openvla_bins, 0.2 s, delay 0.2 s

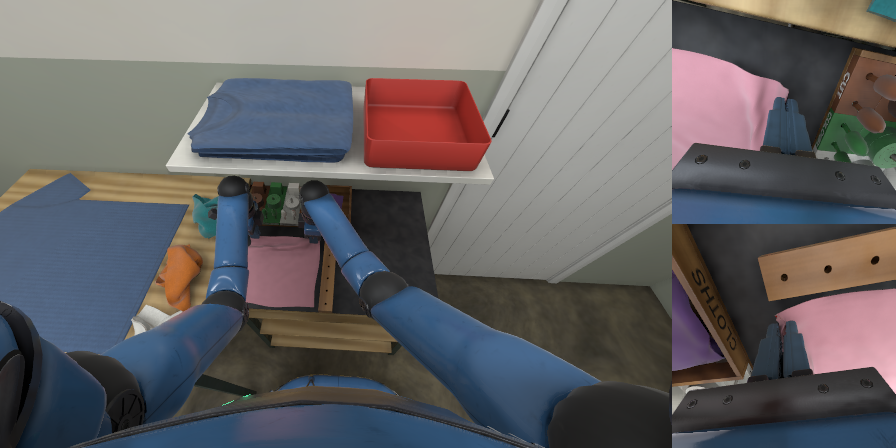R -72 46 890, -7 55 83, -5 83 -55, 8. L -269 33 899, 0 55 83, 5 -83 55, 2. Head 3 54. Camera 794, 0 -58 -81

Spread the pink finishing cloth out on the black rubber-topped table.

127 130 119 136 130 126 15 128 129 119 136 128 128 9 128 128
